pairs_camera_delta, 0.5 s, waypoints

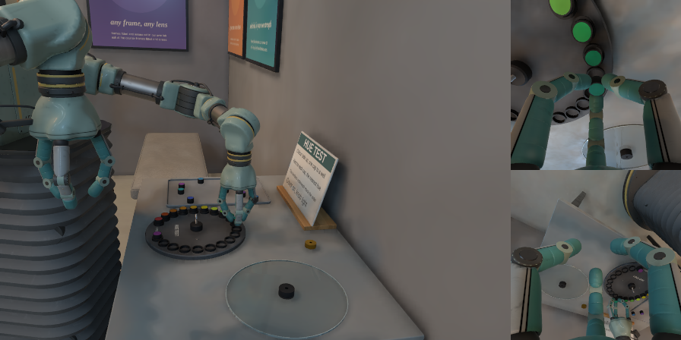R -277 34 587, -5 94 33, -21 -33 92, 39, tips 0 -28 147, 24 14 147, -24 14 147. L -47 124 989, -5 94 33, 80 -16 57, 16, tips 0 16 146, 13 -7 146, -15 -8 145. Base. Camera 491, 5 -94 -33

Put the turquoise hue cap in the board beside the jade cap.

R: position x=+0 y=+0 z=+1 grip=+1 index index_x=+0 index_y=+0 index_z=+0 middle middle_x=+0 middle_y=+0 middle_z=+0 | L: position x=-3 y=+13 z=+5 rotation rx=-0.3 ry=-0.1 rz=-0.5 grip=-15 thumb thumb_x=+0 thumb_y=-9 thumb_z=-4 index index_x=-12 index_y=+7 index_z=-7 middle middle_x=+11 middle_y=+8 middle_z=-6 | base forward=+0 left=+0 turn_left=-0.1
